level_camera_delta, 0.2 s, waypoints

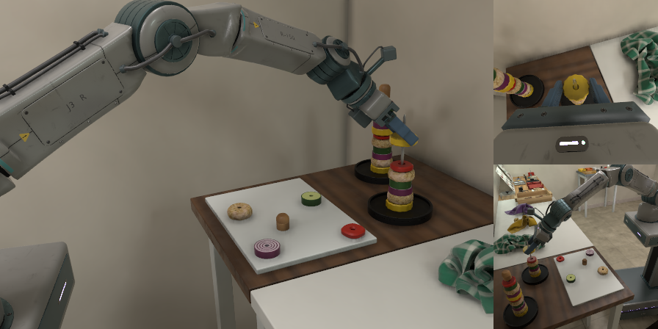R 293 320 938, 70 71 9, 14 -1 -99, 53. Camera 494, -2 36 93, 100 6 0

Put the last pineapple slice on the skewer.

R500534500500500500499
